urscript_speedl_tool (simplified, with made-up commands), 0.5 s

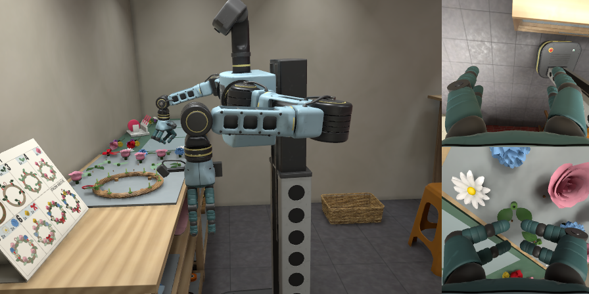R -315 449 1860, -8 99 7, -67 0 -74, 14, tips 19 -15 109, 19 15 109, -19 15 109, -19 -14 109. L -58 354 765, 0 100 0, -5 0 100, 112, tips 19 66 131, 19 -66 131, -19 -66 131, -19 66 131. Base. Camera 513, -1 25 97, 100 5 0

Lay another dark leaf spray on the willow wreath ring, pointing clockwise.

right: speedl(in_tool([0.001, -0.001, 0.010, 0.00, 0.00, 0.00]), a=5)
right: rq_move(224)
right: set_thumb([0.000, 0.000, 0.000])
right: set_index([0.000, 0.000, 0.000])
right: set_middle([0.000, 0.000, 0.000])
right: set_ring([0.000, 0.000, 0.000])
left: speedl(in_tool([0.000, 0.000, 0.000, 0.00, 0.00, 0.00]), a=5)
left: rq_move(0)
left: set_thumb([0.000, 0.000, 0.000])
left: set_index([0.000, 0.000, 0.000])
left: set_middle([0.000, 0.000, 0.000])
left: set_ring([0.000, 0.000, 0.000])
set_base([0.000, 0.000, 0.000])
